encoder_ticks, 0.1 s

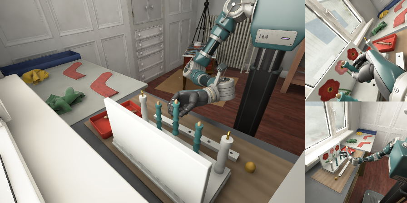R joints 22 23 -48 107 -49 -80 160, 608 -105 169, 97 20 -13, 20 -98 0, 13, tips 15 31 125, 24 60 126, 6 58 126, -10 43 56, -22 41 51. Torso joints 711. Base. Camera 952 134 484, -59 -59 -55, -68 73 -5
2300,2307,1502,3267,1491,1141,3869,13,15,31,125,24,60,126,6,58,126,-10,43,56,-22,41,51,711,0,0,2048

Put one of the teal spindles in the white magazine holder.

2295,2307,1500,3261,1485,1146,3878,0,17,46,120,22,50,123,6,54,124,-11,42,56,-21,41,52,711,0,0,2048
